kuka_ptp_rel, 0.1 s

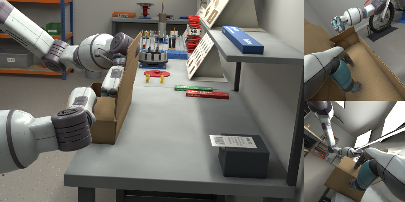R joints 46 36 -7 90 123 -83 -78, 642 -218 830, 3 77 -64, 2 64 77, 27, tips 21 25 153, 22 90 154, 9 54 93. L joints 72 27 -46 95 77 -83 -41, 668 4 763, -10 0 -99, 0 100 0, 44, tips 22 -14 153, 21 -102 155, 8 -54 93. Torso joints 389. Base. Camera 867 -1323 1221, -3 96 -29, 100 5 4

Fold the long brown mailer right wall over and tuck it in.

R: PTP_REL {A1 0.53, A2 1.11, A3 -1.20, A4 1.52, A5 -2.56, A6 0.85, A7 1.45}
R: GRIP(27.0)
L: GRIP(40.6)
